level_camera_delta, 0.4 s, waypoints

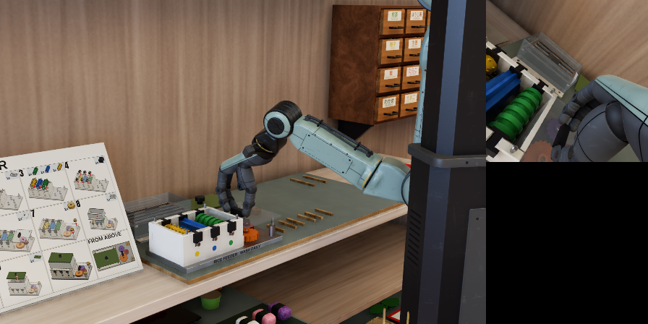R -9 482 1495, 1 100 2, -71 -1 71, 34, tips 20 28 148, 31 82 150, 8 81 149, -14 52 67. Base. Camera 579, 0 24 97, 100 -1 0

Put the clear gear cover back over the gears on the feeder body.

R500511500500500500485t501511497i499493498m500495499r500500500 B500500500
